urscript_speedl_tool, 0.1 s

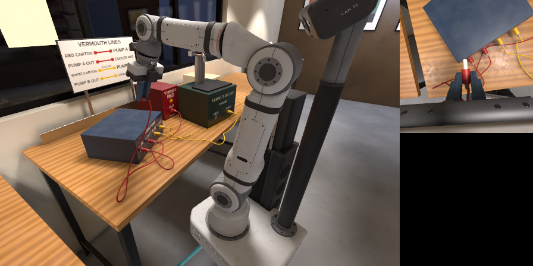R -205 222 655, -29 95 10, 62 11 77, 14. Base. Camera 507, 0 49 87, 100 0 0

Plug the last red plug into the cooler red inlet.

speedl(in_tool([0.027, 0.243, 0.002, -0.08, 0.09, -0.01]), a=5)
rq_move(254)
set_base([0.000, 0.000, 0.00])
